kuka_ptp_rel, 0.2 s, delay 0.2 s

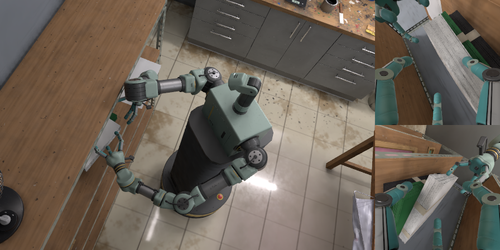R joints 104 3 135 133 71 142 -47, 455 -309 932, 79 41 -46, 40 22 89, 111, tips 0 -63 147, 55 31 146, -55 32 146. L joints 66 8 -81 61 -41 39 81, 580 -201 946, 5 -99 -16, 1 16 -99, 111, tips 0 63 147, 55 -32 147, -55 -31 146. Torso joints 498. Camera 685 404 2428, -31 -32 -89, -88 45 15

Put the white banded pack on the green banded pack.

R: PTP_REL {A1 0.12, A2 0.09, A3 0.10, A4 0.18, A5 -0.09, A6 -0.04, A7 -0.26}
R: GRIP(111.0)
L: PTP_REL {A1 -0.09, A2 4.56, A3 -0.81, A4 7.08, A5 0.21, A6 -2.93, A7 2.40}
